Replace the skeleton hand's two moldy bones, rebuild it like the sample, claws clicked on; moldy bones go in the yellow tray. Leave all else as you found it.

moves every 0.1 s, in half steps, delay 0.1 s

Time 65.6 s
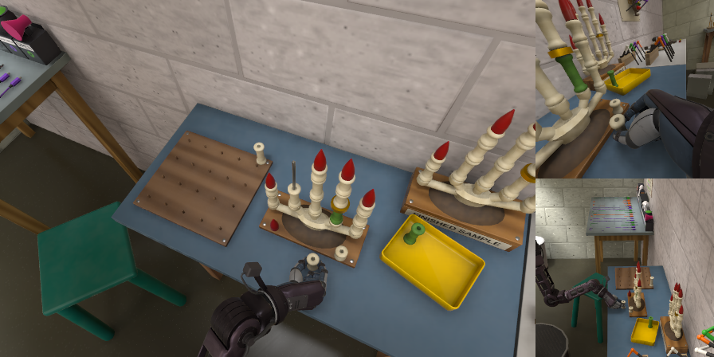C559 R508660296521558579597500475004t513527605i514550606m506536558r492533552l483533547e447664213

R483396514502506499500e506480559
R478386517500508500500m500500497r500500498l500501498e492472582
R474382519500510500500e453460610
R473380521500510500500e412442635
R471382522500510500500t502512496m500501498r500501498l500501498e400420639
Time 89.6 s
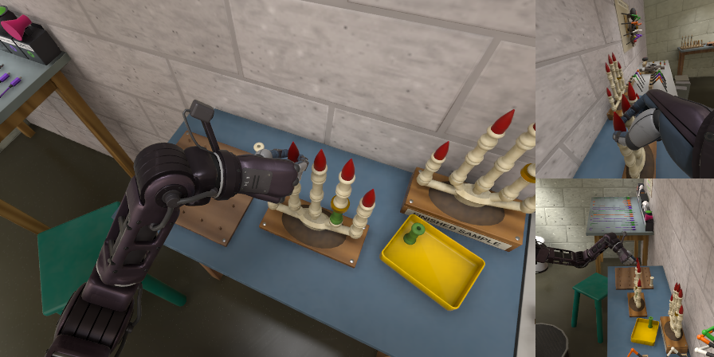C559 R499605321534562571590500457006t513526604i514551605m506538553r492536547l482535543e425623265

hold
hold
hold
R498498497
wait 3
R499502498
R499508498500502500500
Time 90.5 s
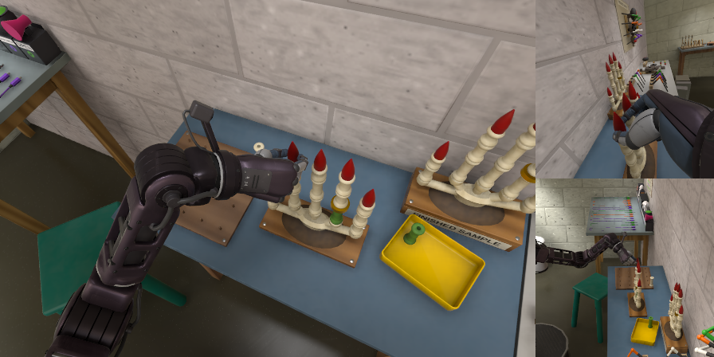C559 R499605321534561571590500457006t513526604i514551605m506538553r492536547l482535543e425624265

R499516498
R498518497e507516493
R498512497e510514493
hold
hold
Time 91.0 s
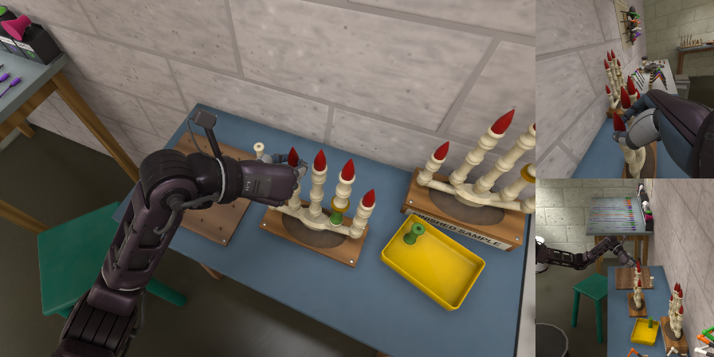C559 R499608321535561571590500456006t513526604i514551605m506538553r492536547l482535543e426627263

hold
R499504498t502512496
R499508498
R499508498
R498502497
hold
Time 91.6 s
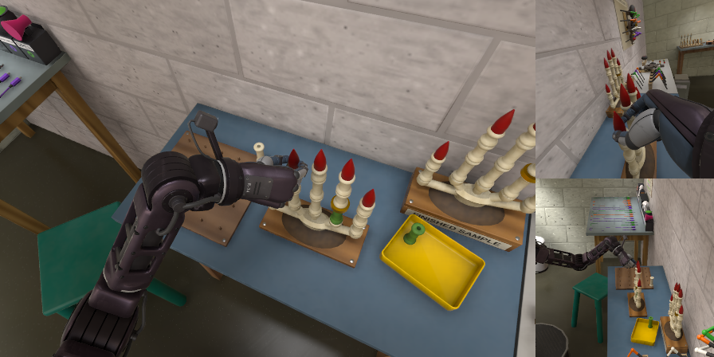C559 R499610321535561571590500456006t513526604i514551605m506538553r492536547l482535543e426627263

Rt501508498i501491497
Rt501505499i500494498m500500501r500500501
Rt500502499i500497499
Rt500501500i501500500m500500499r500500499
Rt500499500i501502500m500500499r500500499
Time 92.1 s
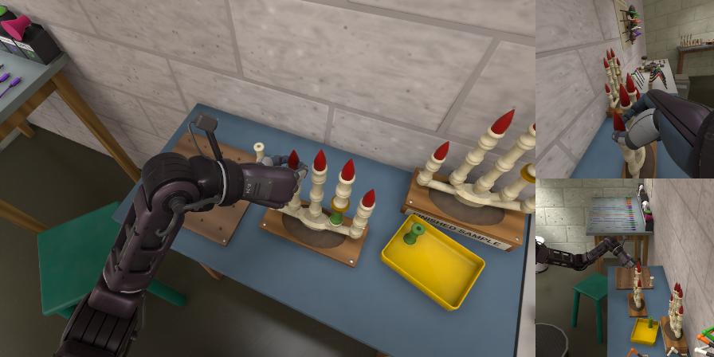C559 R499610321535561571590500456007t514525604i513552605m506538554r492536548l482535543e426627263

Rt500497500i500504500
Rt499494500i499507500m500499503r500500501l500500501
Rt499494500i499507500m500499506r500497503l500500503
Rt499497500i499504500m500498506r500498505l500499503
Rm500500505r500499503l501498505
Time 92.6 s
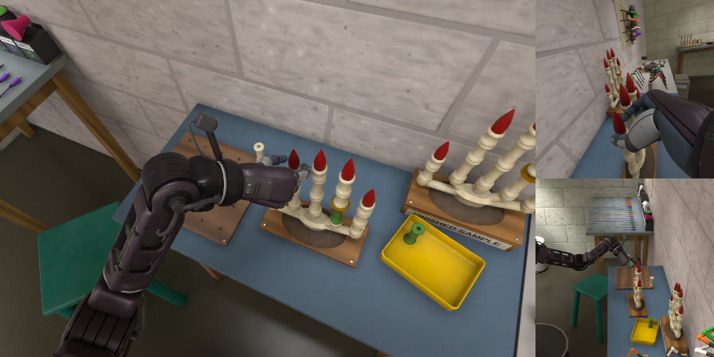C559 R499610321535561571590500456016t513519604i513559605m506537556r492534549l481535544e426627263

Rm500500504r500500502l500499503
Rr500500502
Rl500500501
Rm500500501r500500502
Rr500500502
R499496498l500500501
R499484498r500500502
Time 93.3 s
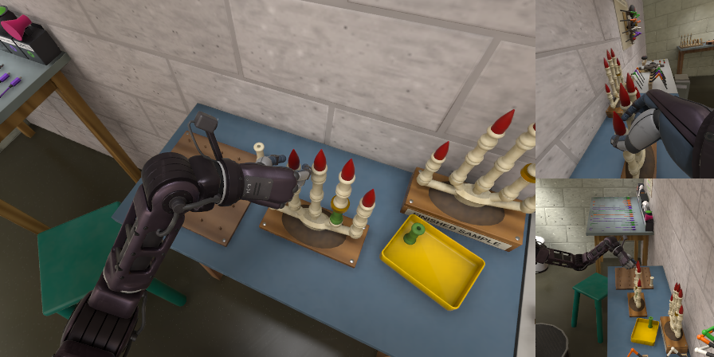C559 R499610321535561571590500456016t513519604i513560605m506536562r492534554l482534549e426627263

R499466498l501499501e497472514
R500442507e494450523
R501430519504500499500e499440527
R502454535508500497500e508456519
R506490544508500497500
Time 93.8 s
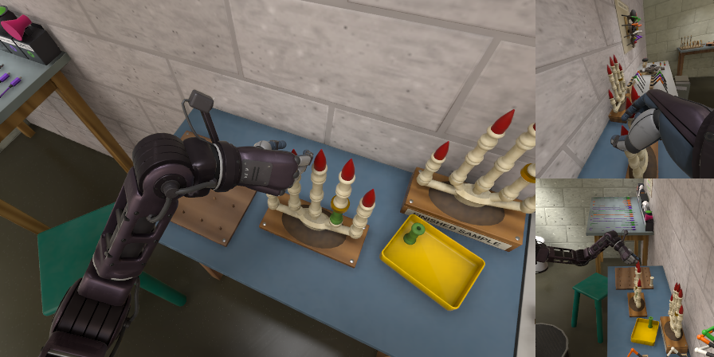C559 R499599324535560572590500456016t513519604i513560605m506536562r492534555l483533550e426617267

R505514533505500497500
R502522513
R498522501
R498518501
R499518503
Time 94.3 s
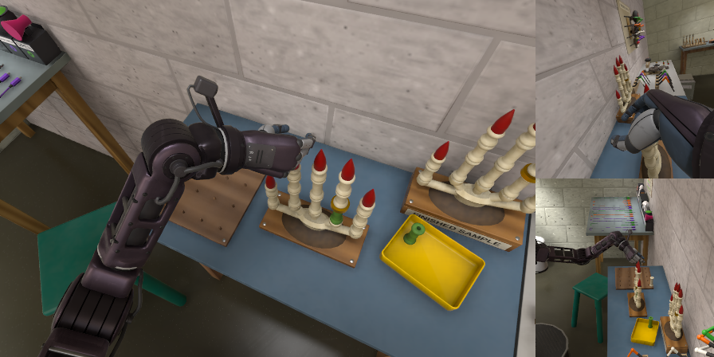C559 R501602330536557574590500456016t513519604i513560605m506536562r492534555l483533550e427619267

R501522504m499501501
R503528508m499501502
R502532511
R502532511m500501503
R502532511m500501504r499500501
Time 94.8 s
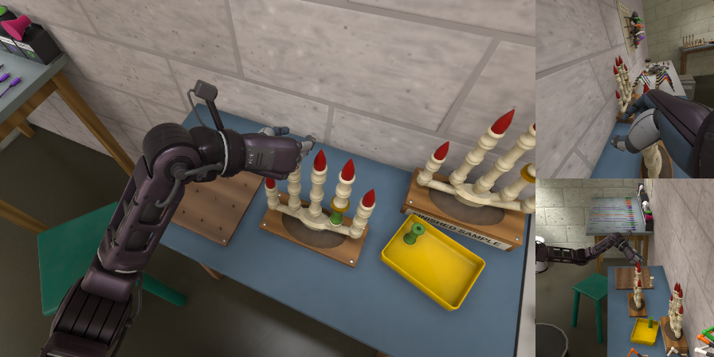C559 R501603330537557573590499456016t513519604i513560605m505536560r492534554l483533550e428619267

Rr499500502
hold
Rm500502505
R503524508
R502514506
R501498502m500502505
R499478498r501499502
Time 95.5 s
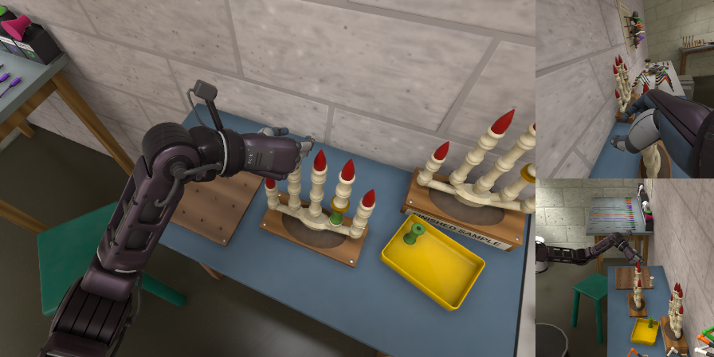C559 R500603330536558573590499456017t513519604i513560605m505536562r491534556l482533550e427618267

R492464481r501499501
R478458452m500501500e486506497
R473468424502492499500m500500499r500500499e489530488
R484484405498482501500m500500498e492538484
R516502405497472502500e496522491
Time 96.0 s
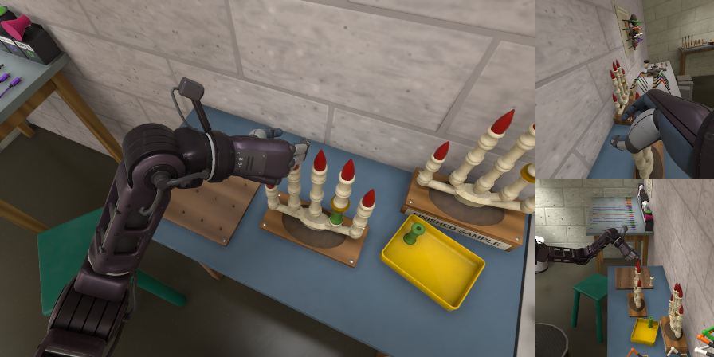C559 R497596320533558575591500459017t513519604i513560605m505538565r492533557l483533550e425622266

R555512420496468501500m500499499r500501499e512492504
R582516438496468501500m500499499e532466515
R593516455496470501500e545446521
R579514471496476501500m500499499e544442519
R554508483497484499500e532456512
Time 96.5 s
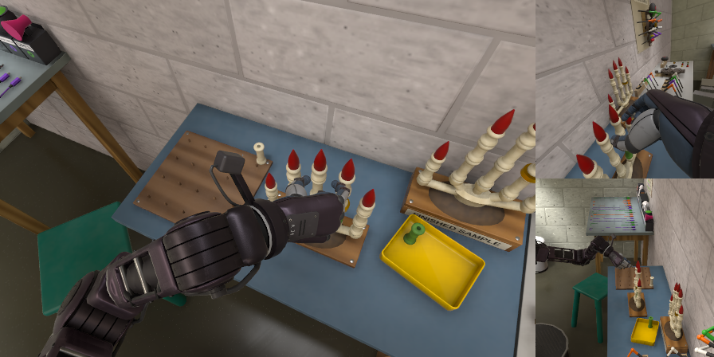C559 R513599304512561579599500484017t513519604i513560605m505537563r492534555l483533550e432614269

R528504491497492499500e517470508
R508500494
hold
R499498498
hold
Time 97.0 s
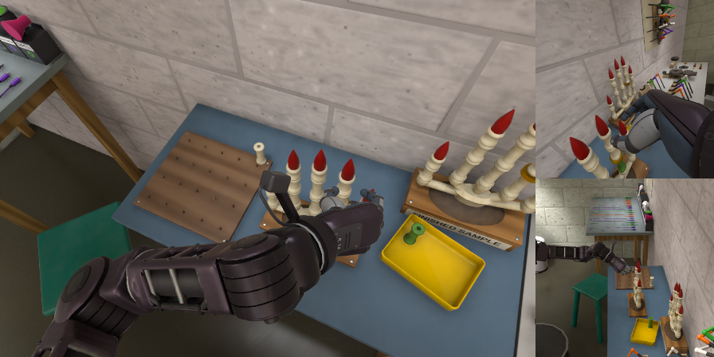C559 R518600302508562578599500490017t513519604i513560605m505537563r492534555l483533550e434610270

hold
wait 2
R499508510e492492503
R499516524e486486504
R499518534e489492502
R502512535e498494501
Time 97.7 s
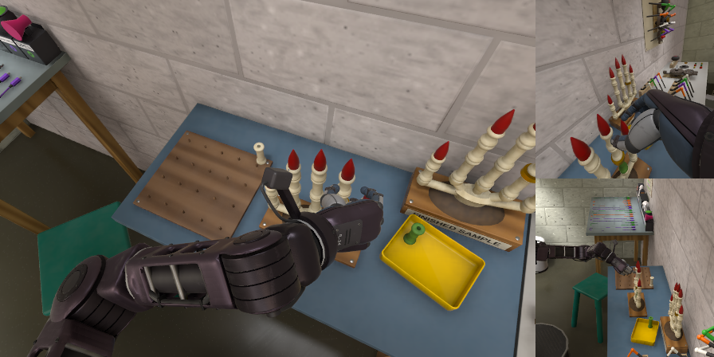C559 R519603306508562578599500490017t513519604i513560605m505537563r492534555l483533550e432608270

R503506529
R501502523
hold
R498498504
hold
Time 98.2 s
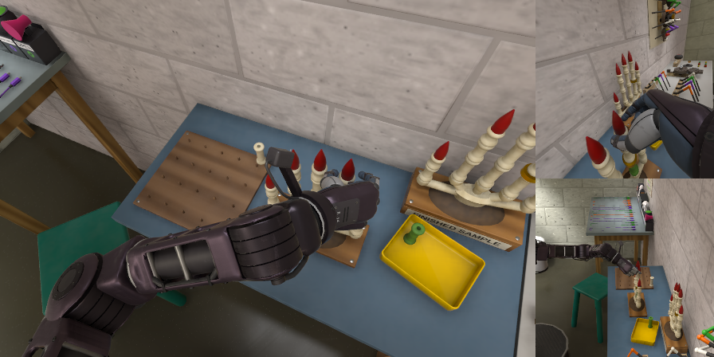C559 R519604312508562578599500490017t513519604i513560605m505537563r492534555l483533550e432608270

hold
R498498497
Rt500505500i500495500
hold
Rt500505500i500495500
Rt500504500i500495500
Rt500504500i500495500
